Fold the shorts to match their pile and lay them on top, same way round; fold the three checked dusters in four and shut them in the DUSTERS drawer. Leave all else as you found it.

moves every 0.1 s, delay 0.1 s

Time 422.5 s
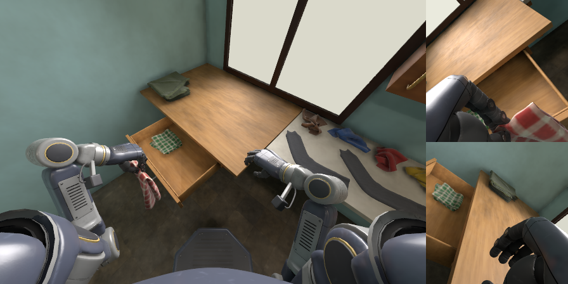C552 R540626310481594527445466577031t515524624i521570625m504570625r487570621l472572609e552637221 L437623307500600500430500429000t515467624i524452625m507453625r490457556l478458551e422633246 E500552

hold
hold
hold
hold
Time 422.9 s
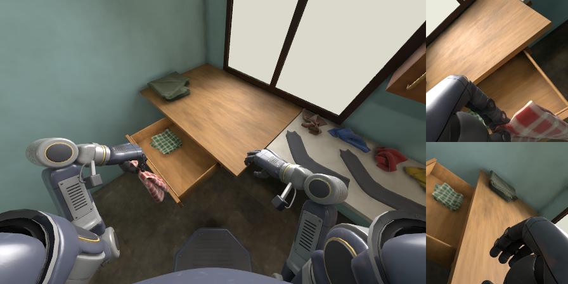C552 R540626310481594527445466577031t515524624i521570625m504570625r487570621l472572609e552637222 L437623307500600500430500429000t515467624i524452625m507453625r490457556l478458551e422633246 E500552

hold
hold
hold
hold
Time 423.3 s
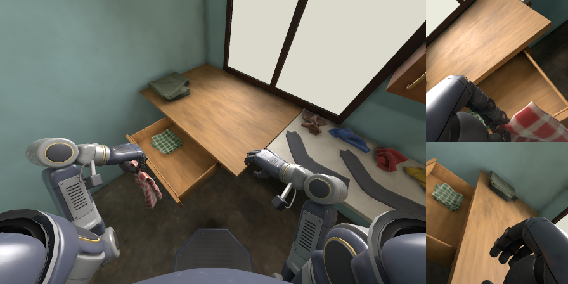C552 R540626310481594527445466577031t515524624i521570625m504570625r487570621l472572609e552637222 L437623307500600500430500429000t515467624i524452625m507453625r490457556l478458551e422633246 E500552

hold
hold
hold
hold
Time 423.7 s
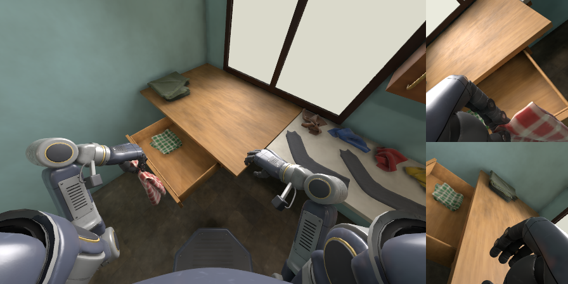C552 R540626310481594527445466577031t515524624i521570625m504570625r487570621l472572609e552637222 L437623307500600500430500429000t515467624i524452625m507453625r490457556l478458551e422633246 E500552

hold
hold
hold
hold
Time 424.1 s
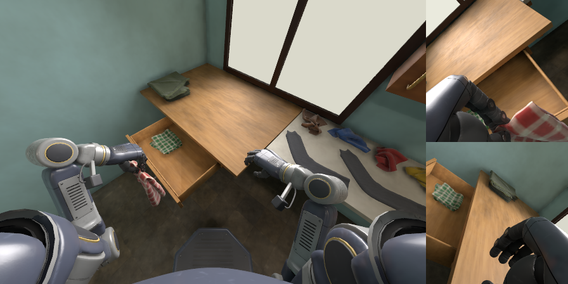C552 R540626310481594527445466577031t515524624i521570625m504570625r487570621l472572609e552637222 L437623307500600500430500429000t515467624i524452625m507453625r490457556l478458551e422633246 E500552

hold
L501504499
L501510499e506503491
L501515499e508504486
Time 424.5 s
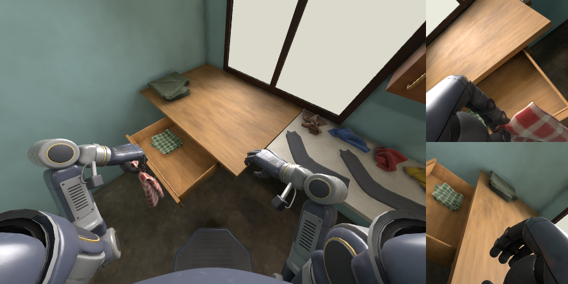C552 R540626310481594527445466577031t515524624i521570625m504570625r487570621l472572609e552637221 L437624307500600500430500429000t515467624i524452625m507453625r490457556l478458551e423633246 E500552

L502519500e512505485
L502522500e514506485
L501522500
L501521500
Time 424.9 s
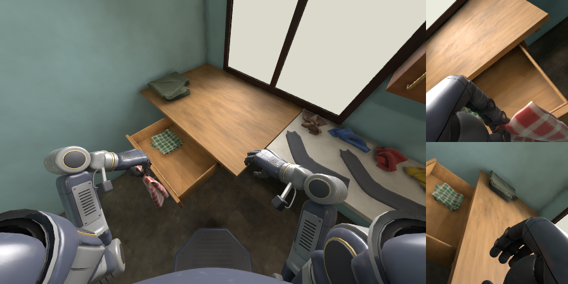C552 R540626310481594527445466577031t515524624i521570625m504570625r487570621l472572609e552637222 L437633307500600500430500429000t515467624i524452625m507453625r490457556l478458551e428635239 E500552

L502521500
L505520502
L507518505
L508517507
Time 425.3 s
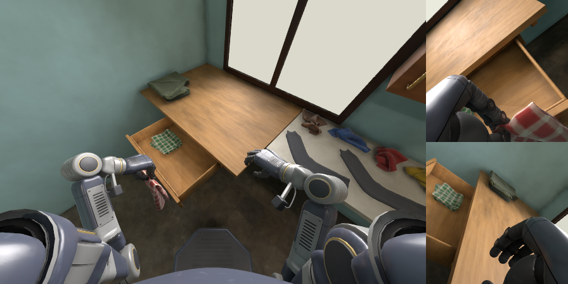C552 R540626310481594527445466577031t515524624i521570625m504570625r487570621l472572609e552637222 L439643308500600500430500429000t515467624i524452625m507453625r490457556l478458551e438638236 E500552

L509517508
L510517509
L510517508
L510516508
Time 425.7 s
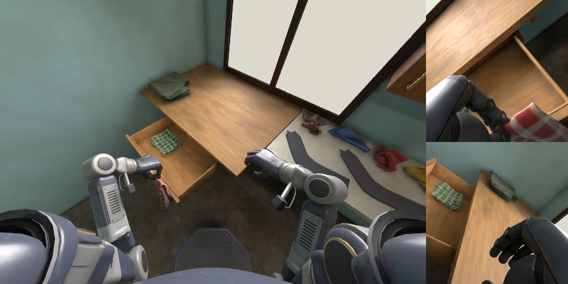C552 R540626310481594527445466577031t515524624i521570625m504570625r487570621l472572609e552637222 L443651312500600500430500429000t515467624i524452625m507453625r490457556l478458551e444639236 E500552

L510516509
L512514510
L513511512
L513510513
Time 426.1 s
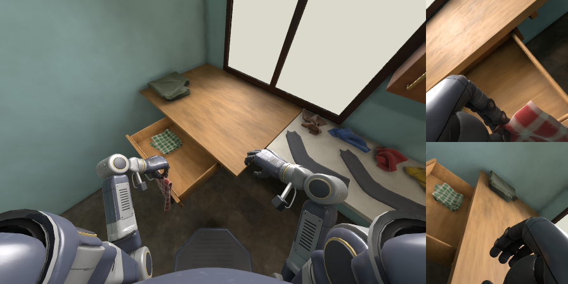C552 R540626310481594527446466577031t515524624i521570625m504570625r487570621l472572609e552637222 L448658317500600500430500429000t515467624i524452625m507453625r490457556l478458551e447639235 E500552

L514511512
L514511512
L513510512
L511507510
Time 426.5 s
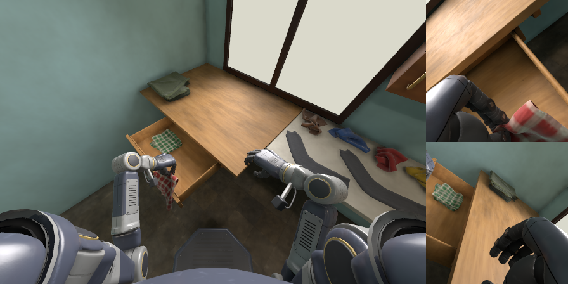C552 R540626310481594527446466577031t515524624i521570625m504570625r487570621l472572609e552637222 L453663323500600500430500429000t515467624i524452625m507453625r490457556l478458551e444639236 E500552

L508505507
L504502503
hold
hold
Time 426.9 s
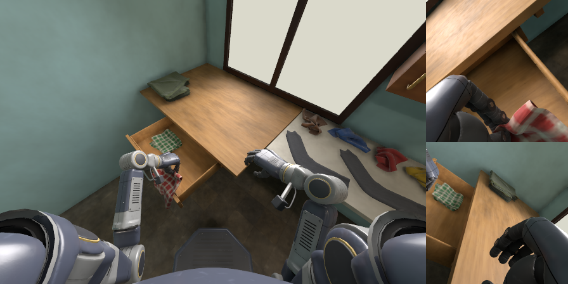C552 R540626310481594527446466577031t515524624i521570625m504570625r487570621l472572609e552637222 L456665326500600500430500429000t515467624i524452625m507453625r490457556l478458551e441638238 E500552

hold
hold
hold
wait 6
L502502502
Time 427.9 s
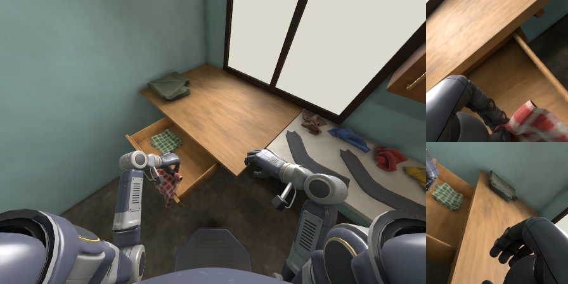C552 R540626310481594527446466577031t515524624i521570625m504570625r487570621l472572609e552637222 L456665326500600500430500429000t515467624i524452625m507453625r490457556l478458551e442638237 E500552

L505504505
L507507508
L509509510
L510509511
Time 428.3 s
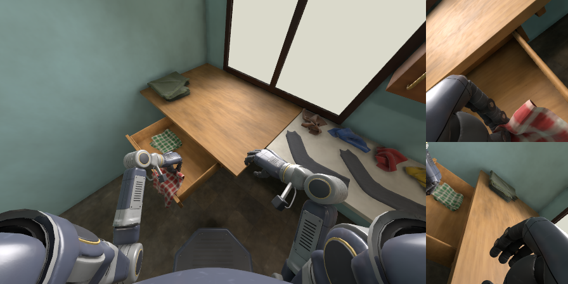C552 R540626310481594527446466577031t515524624i521570625m504570625r487570621l472572609e552637222 L458668329500600500430500429000t515467624i524452625m507453625r490457556l478458551e439638239 E500552

L510509512
L509509512
L509509511
L510509511
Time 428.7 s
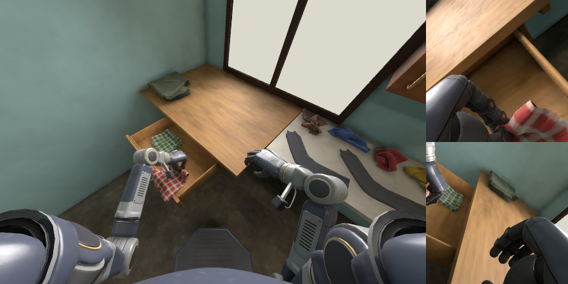C552 R540626310481594527446466577031t515524624i521570625m504570625r487570621l472572609e552637222 L463672334500600500430500429000t515467624i524452625m507453625r490457556l478458551e435637243 E500552

L510509511
L510509511
L509509510501500499500
L510510509
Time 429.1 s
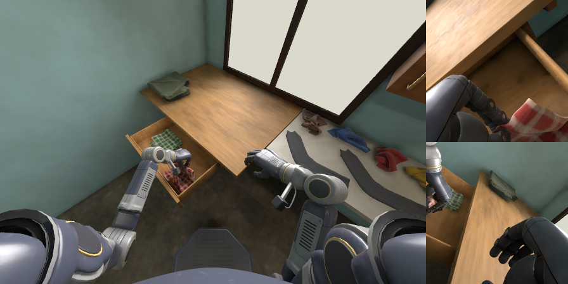C552 R540626310481594527446466577031t515524624i521570625m504570625r487570621l472572609e552637221 L467676340500600500430500429000t515467624i524452625m507453625r490457556l478458551e431636248 E500552

L510510509501500499500
L510510509502500499500
L510510509
L510510509501500499500
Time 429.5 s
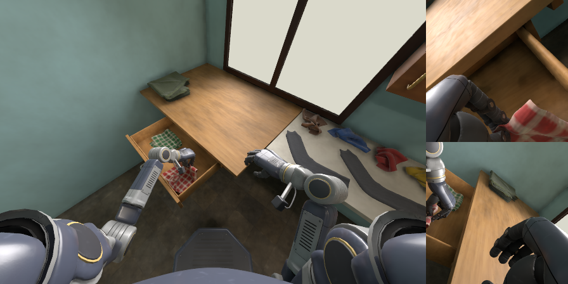C552 R540626309481594527446466577031t515524624i521570625m504570625r487570621l472572609e552637221 L472681344501600501430502429000t515467624i524452625m507453625r490457556l478458551e430635252 E500552

L510511509501500499500
L509511509502500499500
L509511508
L507509506501500499500
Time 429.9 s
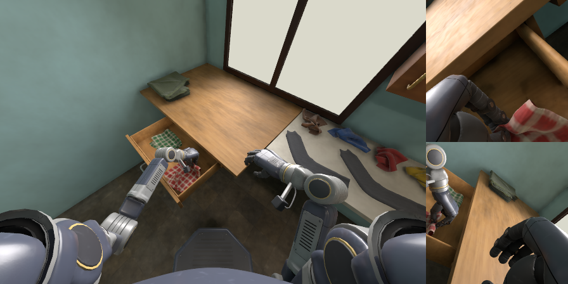C552 R540626309481594527446466577031t515524624i521570625m504570625r487570621l472572609e552637221 L476687349503600503429504429000t515467624i524452625m507453625r490457556l478458551e430633257 E500552

L505506504
L502503502
hold
hold
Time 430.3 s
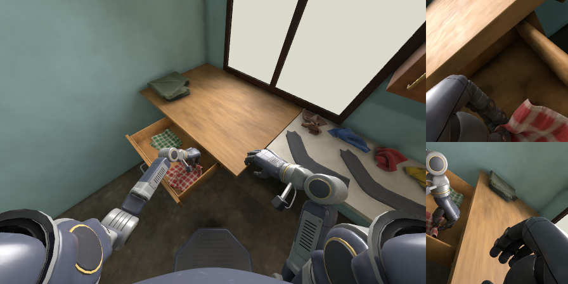C552 R540626309481594527446466577031t515524624i521570625m504570625r487570621l472572609e552637221 L477689350503600503430505429000t515467624i524452625m507453625r490457556l478458551e430633260 E500552

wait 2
L500494499
L500487498e496499499
L499480498e495499499
L498476498e496499499
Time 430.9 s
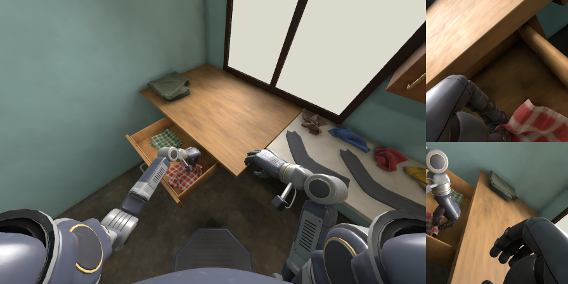C552 R540626309481594527446466577031t515524624i521570625m504570625r487570621l472572609e552637221 L478686350503600504429505429000t515467624i524452625m507453625r490457556l478458551e429633259 E500552

L498474498e496498500
L499473498e496498501
L500473499e495497504
L501473501e495496507
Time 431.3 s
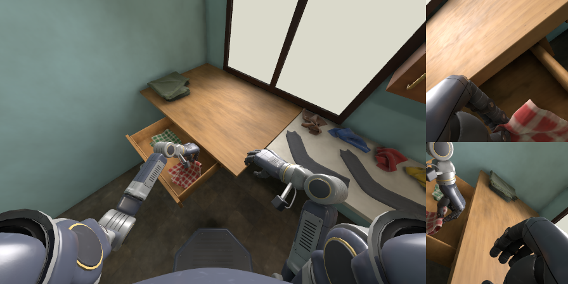C552 R540626309481594527446466577031t515524624i521570625m504570625r487570621l472572609e552637221 L477675349503600504429505429000t515467624i524452625m507453625r490457556l478458551e428632259 E500552

L503474503e495494510
L505474504e495493512
L506474504e495493514
L507477505e495492515
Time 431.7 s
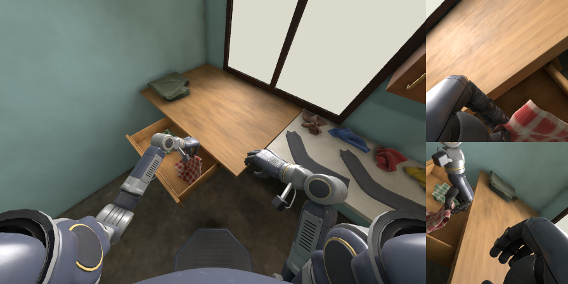C552 R540627309481594527446466577031t515524624i521570625m504570625r487570621l472572609e552637221 L478664351503600504430505429000t515467624i524452625m507453625r490457556l478458551e425630263 E500552

L511485510e498491519
L516493516e502490522
L519497518e504490523
L519497517e506490521
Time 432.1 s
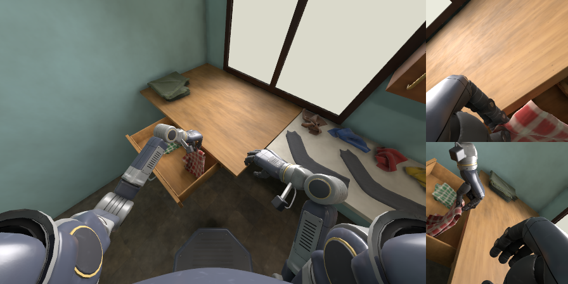C552 R540626309481594527446466577031t515524624i521570625m504570625r487570621l472572609e552637221 L483657356503600503429505429000t515467624i524452625m507453625r490457556l478458551e425626272 E500552

L515497513501499499500e506492516
L510498509
L505499504
hold
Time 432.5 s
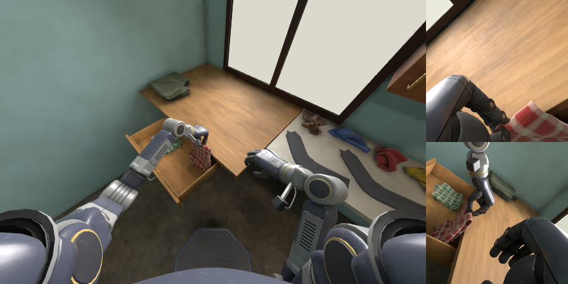C552 R540626309481594527446466577031t515524624i521570625m504570625r487570621l472572609e552637221 L489656362504600504430505429000t515467624i524452625m507453625r490457556l478458551e427622279 E500552

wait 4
L499500499
hold
hold
hold
B502498500
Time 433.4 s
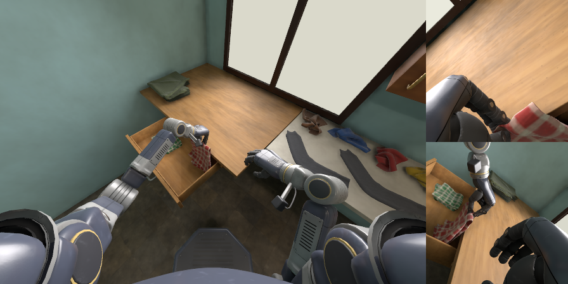C552 R540626309481594527446466577031t515524624i521570625m504570625r487570621l472572609e552637221 L490656362504600504430506429000t515467624i524452625m507453625r490457556l478458551e427622279 E500552

B509491499
B519482497
B528472496
B535465496
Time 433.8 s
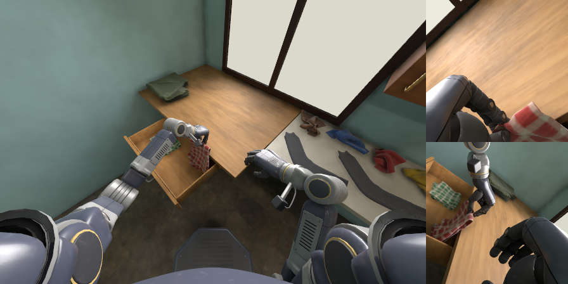C552 R541626310481594528445466577031t515524624i521570625m504570625r487570621l472572609e553637223 L490656363505600504430506429000t515467624i524452625m507453625r490457556l478458551e429622281 E500552

B540461495
B542459494
B542459494
B539461495
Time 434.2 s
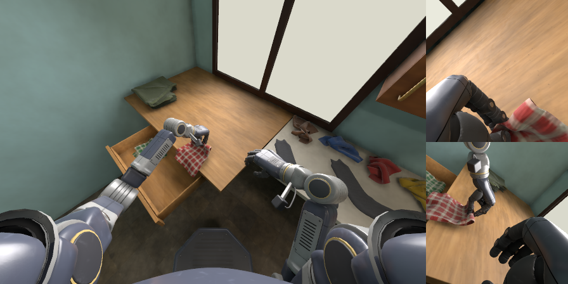C552 R540627310481594527446467577031t515524624i521570625m504570625r487570621l472572609e552637221 L490657363504600504430506429000t515467624i524452625m507453625r490457556l478458551e427622279 E500552

B534466496
B528473496
B519482497
B509491499
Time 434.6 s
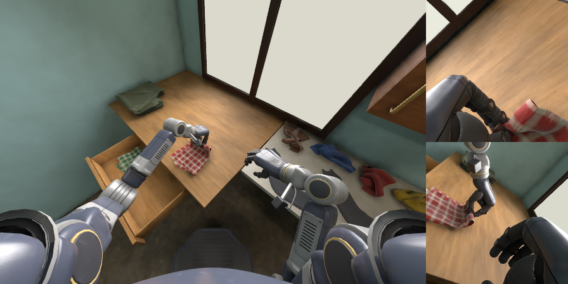C553 R540627309480594527446466577031t515524624i521570625m504570625r487570621l472572609e550637220 L489657362504600504430505429000t515467624i524452625m507453625r490457556l478458551e426622278 E500552

hold
hold
hold
hold
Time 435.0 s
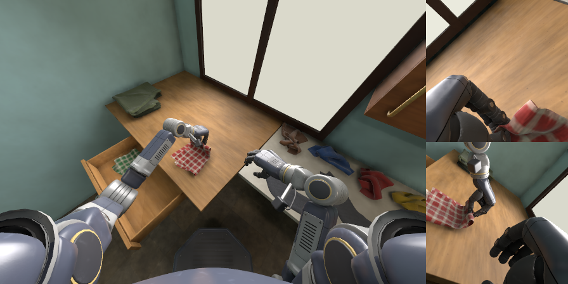C552 R540626309481594528445466577031t515524624i521570625m504570625r487570621l472572609e552637221 L490656362504600504430506429000t515467624i524452625m507453625r490457556l478458551e427622279 E500552

hold
hold
hold
hold
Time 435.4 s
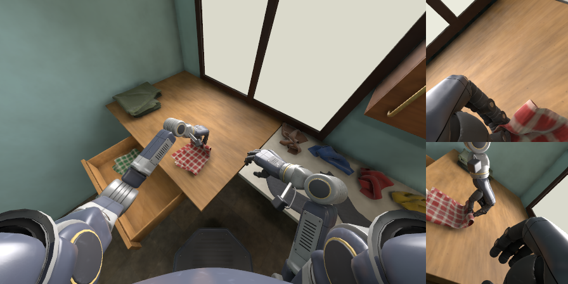C552 R540626309481594527446466577031t515524624i521570625m504570625r487570621l472572609e551637221 L490657362504600504430506429000t515467624i524452625m507453625r490457556l478458551e427622279 E500552

hold
R499500499t500499500r500501500l500501500
R495504500501499501500t500497500i500502500m500503500r500503500l500503500
R489508500503498502500
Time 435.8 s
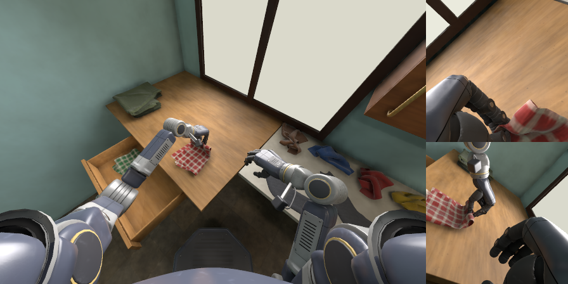C552 R540626309481594527446466577031t515524624i521570625m504570625r487571621l472573609e552637221 L490656362504600504430506429000t515467624i524452625m507453625r490457556l478458551e427622279 E500552

R481512500505497504500
R476516500506496505500
R475518501506496505500
R475518501507496505500
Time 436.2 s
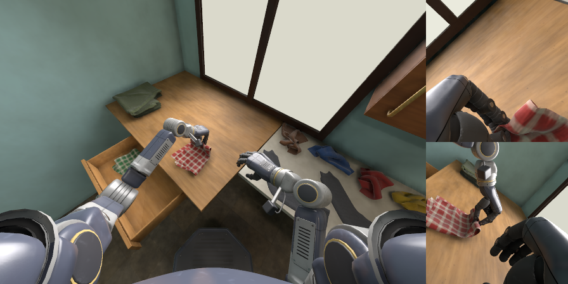C552 R532632310474591532444459572036t515521624i521572625m504573625r487573621l472575609e551633211 L490656362504600504430506429000t515467624i524452625m507453625r490457556l478458551e427622279 E500552

R474518501507496505500
R474518501506496506500
R474517501506495506500
R475517501507495505500
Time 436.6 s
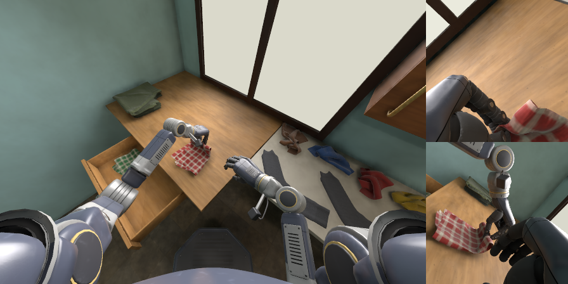C552 R520640311465585538444448564036t515521624i521572625m504573625r487573621l472575609e552629203 L490656363504600504430506429000t515467624i524452625m507453625r490457556l478458551e427622280 E500552

R476517502506496505500
R478516503505497504500
R479514503504497503500
R481513504503498503500
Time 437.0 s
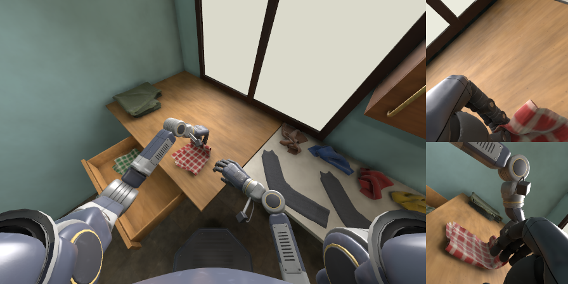C552 R509647313456579543444438555037t515521624i521572625m504573625r487573621l472575609e555629202 L490656363504600504430506429000t515467624i524452625m507453625r490457556l478458551e427622280 E500552

R482512504503498503500
R481512504503498503500
R481512504503498503500
R482512504503498503500
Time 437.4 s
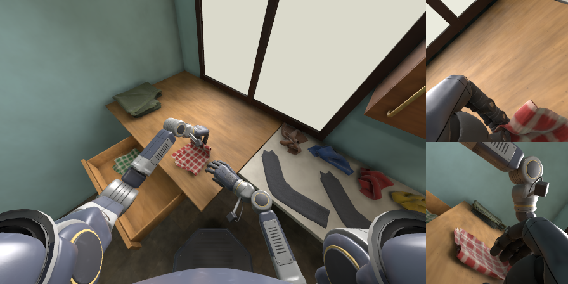C552 R500653315451575545445434551037t515521624i521572625m504573625r487573621l472575609e557631206 L490656363504600504430506429000t515467624i524452625m507453625r490457556l478458551e427622279 E500552

R483511505502498503500
R485510505502498502500
R487506506
R490503507
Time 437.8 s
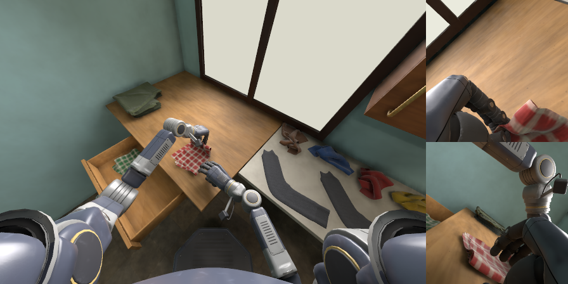C552 R492658317447571546446430546037t515521624i521572625m504573625r487573621l472575609e557633211 L490656362504600504430506429000t515467624i524452625m507453625r490457556l478458551e427622279 E500552

R493501505
R496500504
R498500502
R499500500
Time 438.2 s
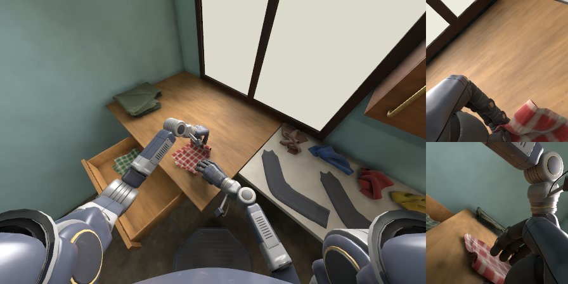C552 R488659320447571546446430546036t515521624i521572625m504573625r487573621l472575609e558635215 L490656362504600504430506429000t515467624i524452625m507453625r490457556l478458551e427622279 E500552

hold
hold
R499500500
R497500502
R495500505
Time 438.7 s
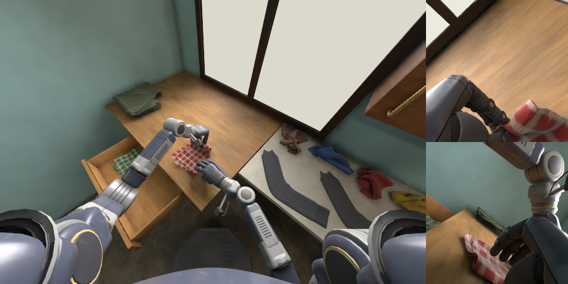C552 R488659320447571546446430546036t515521624i521572625m504573625r487573621l472575609e558635215 L490656362504600504430506429000t515467624i524452625m507453625r490457556l478458551e427622279 E500552

R493500506t501499500
R492499506
R493499506
R493500506
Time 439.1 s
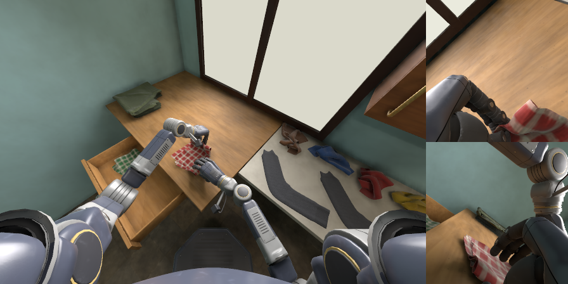C552 R485659323447571546446430546036t515521624i521572625m504573625r487573621l472575609e558636219 L490656362504600504430506429000t515467624i524452625m507453625r490457556l478458551e427622279 E500552

R493499506
R495499505
R497500503
R498500501t499499500
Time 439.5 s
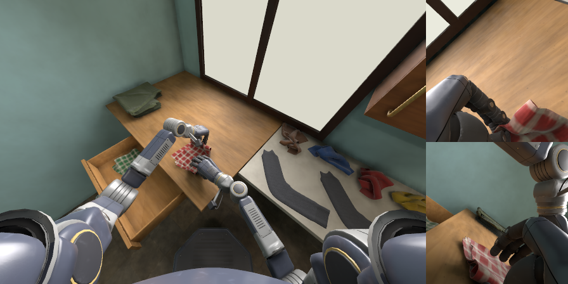C552 R482659326447571546446430546036t516521624i521572625m504573625r487573621l472575609e558637223 L490656362504600504430506429000t515467624i524452625m507453625r490457556l478458551e427622279 E500552

hold
hold
hold
R501500498499500499500t499499501
R501500497497500497500
